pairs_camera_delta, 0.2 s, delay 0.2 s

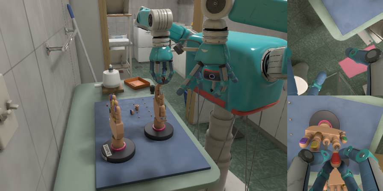R 67 -57 770, 5 94 35, -39 34 -86, 12, tips 0 -14 122, 16 0 123, 0 11 123, -11 0 123. L 176 -16 557, 2 91 41, -43 -36 83, 47, tips 0 30 123, 95 0 110, 0 -30 123, -95 0 110. Base. Camera 526, -1 -91 -41

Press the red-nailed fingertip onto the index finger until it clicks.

R: position x=+2 y=+12 z=-3 rotation rx=+4.0 ry=+8.4 rz=+5.2 grip=-12 thumb thumb_x=+0 thumb_y=+4 thumb_z=-2 index index_x=-6 index_y=-2 index_z=-2 middle middle_x=-2 middle_y=-7 middle_z=-3 ring ring_x=+4 ring_y=-1 ring_z=-2 | L: position x=+0 y=+0 z=+0 grip=+1 thumb thumb_x=+0 thumb_y=+0 thumb_z=+0 index index_x=+2 index_y=+0 index_z=-2 middle middle_x=+0 middle_y=+0 middle_z=+0 ring ring_x=-1 ring_y=+0 ring_z=-1 | base forward=+0 left=+0 turn_left=+0.0
